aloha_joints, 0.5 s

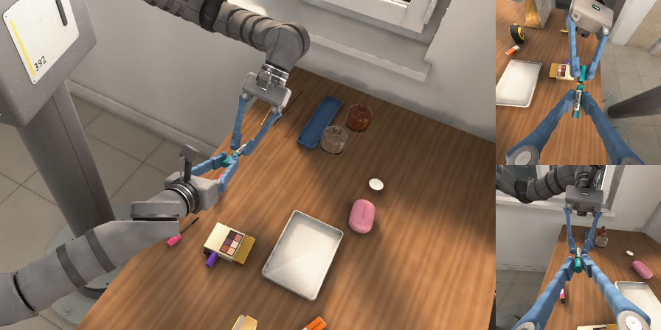R joints 38 51 -52 114 -87 41 -73, 504 -49 966, 25 91 -34, 95 -16 26, 13. L joints 53 26 -46 91 -120 104 -86, 519 8 957, -18 -68 -71, -97 26 0, 13. Camera 668 -603 1700, -13 60 -79, 96 28 6
[0.921, 0.460, -0.809, 1.595, -2.092, 1.811, -1.505, 0.11, 0.667, 0.899, -0.908, 1.982, -1.521, 0.718, -1.276, 0.11]

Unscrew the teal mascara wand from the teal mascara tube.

[0.920, 0.461, -0.809, 1.595, -2.090, 1.811, -1.507, 0.00, 0.667, 0.904, -0.902, 1.983, -1.518, 0.732, -1.449, 0.00]
